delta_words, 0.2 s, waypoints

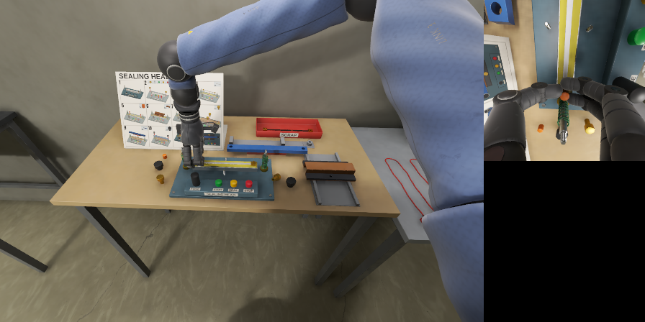R -160 527 554, 0 100 -1, -4 -1 -100, 1, tips 0 -15 158, 15 3 157, -15 16 160. Base. Head -4 43. Camera 573, 0 69 72, 100 0 0

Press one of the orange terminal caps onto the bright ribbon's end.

R right 0 close 1t500502499i500500500m500494498
